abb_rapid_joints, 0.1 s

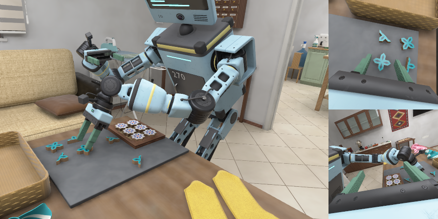R joints 77 29 -22 103 -63 71 -41, 506 -79 283, -8 99 -7, 100 7 -6, 110. L joints 96 17 -57 73 -144 81 42, 719 132 53, 52 -1 -85, -2 -100 -1, 65. Torso joints 328. Base. Camera 975 820 442, -62 -70 -35, -76 65 6
T_ROB_R: MoveAbsJ [77.4,29.2,-21.9,102.9,-63.1,70.7,-40.6], vmax, fine, tool0;
T_ROB_R: g_MoveTo 110.0;
T_ROB_L: MoveAbsJ [96.0,17.1,-56.7,73.0,-143.8,80.7,41.9], vmax, fine, tool0;
T_ROB_L: g_MoveTo 64.6;
Set_torso [328.4];
Set_base [0.0,0.0,0.0];

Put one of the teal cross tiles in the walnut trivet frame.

T_ROB_L: MoveAbsJ [95.5,17.2,-56.8,72.6,-143.8,79.8,41.3], vmax, fine, tool0;
